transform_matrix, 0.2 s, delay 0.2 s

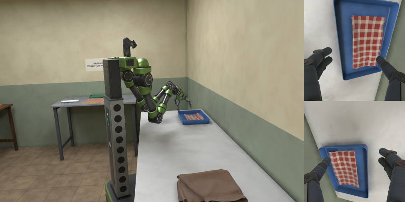R 556 -62 181, 25 -10 -96, -89 37 -27, 108, tips 0 -63 146, 12 62 147, -12 62 147. L 656 158 181, 25 -13 -96, 85 -44 28, 99, tips 0 59 146, 12 -57 147, -12 -58 147. Base. Camera -530 -1860 709, 38 90 -21, 92 -39 -4
right matrix: -0.388 -0.888 0.248 0.556 -0.922 0.375 -0.100 -0.062 -0.005 -0.267 -0.964 0.181; gripper: 0.108; thumb: 0.000 -0.063 0.146; index: 0.012 0.062 0.147; middle: -0.012 0.062 0.147
left matrix: 0.456 0.853 0.254 0.656 0.890 -0.438 -0.126 0.158 0.004 0.284 -0.959 0.181; gripper: 0.099; thumb: 0.000 0.059 0.146; index: 0.012 -0.057 0.147; middle: -0.012 -0.058 0.147
base: 0.000 0.000 0.000

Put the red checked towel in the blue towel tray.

right matrix: -0.398 -0.878 0.265 0.468 -0.917 0.382 -0.113 -0.077 -0.002 -0.288 -0.958 0.199; gripper: 0.118; thumb: 0.000 -0.069 0.146; index: 0.012 0.068 0.147; middle: -0.012 0.068 0.147
left matrix: 0.467 0.842 0.270 0.583 0.884 -0.446 -0.139 0.153 0.003 0.304 -0.953 0.198; gripper: 0.114; thumb: 0.000 0.067 0.146; index: 0.012 -0.065 0.147; middle: -0.012 -0.065 0.147
